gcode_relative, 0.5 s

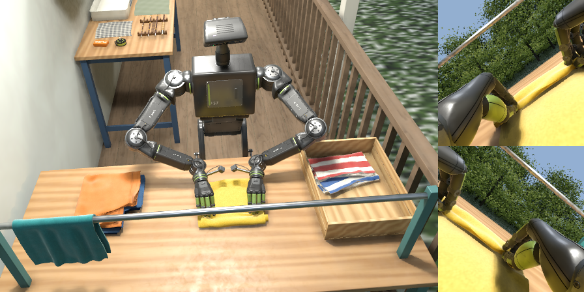R 541 -90 830, 69 11 -71, 70 13 70, 0, tips 18 34 125, 24 49 125, 4 48 126, -12 47 122, -28 49 110. L 539 73 828, 68 -13 -72, -71 12 -69, 0, tips 14 -39 124, 18 -47 124, 3 -52 127, -13 -47 122, -28 -49 110. Base. Camera 1586 -81 2119, -75 2 -66, 6 100 -3

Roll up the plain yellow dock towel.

T1 G91 G1 X11.6 Y-0.3 Z1.7 A0.2 B0.5 C0.0 S0.0
T2 G91 G1 X12.1 Y0.7 Z2.2 A0.1 B0.5 C0.5 S0.0
